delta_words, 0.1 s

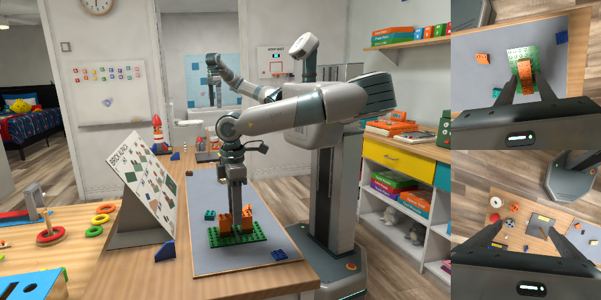R -67 173 1624, 0 100 0, 34 0 -94, 128. L 9 391 696, 0 100 0, 16 0 -99, 49. Base. Camera 1224, -1 27 96, 100 5 0

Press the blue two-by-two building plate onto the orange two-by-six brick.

R right 0 tipaway 0 L up 17 near 1 B500500500
